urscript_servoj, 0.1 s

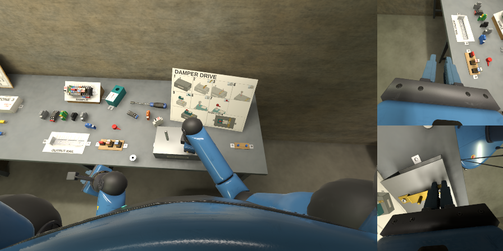R joints -30 3 102 0 -105 -45, 399 -29 97, 0 0 -100, -97 26 0, 9. L joints 0 -38 138 -47 -82 -111, 260 376 204, 26 72 -64, 94 -34 -1, 22. Torso joints 833. Base. Camera 95 -3 881, 49 -2 -87, -4 -100 0
servoj([-0.5283, 0.0444, 1.7819, -0.0005, -1.8269, -0.7845]) # right
rq_move(230) # right
servoj([-0.0023, -0.6715, 2.4155, -0.8187, -1.4298, -1.9309]) # left
rq_move(196) # left
set_torso([0.833])
set_base([0.000, 0.000, 0.0000])

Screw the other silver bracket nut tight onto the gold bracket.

servoj([-0.5367, 0.0418, 1.7839, 0.0000, -1.8269, -0.2612]) # right
rq_move(255) # right
servoj([-0.0016, -0.6697, 2.4144, -0.8182, -1.4302, -1.9322]) # left
set_base([0.000, 0.000, -0.0001])
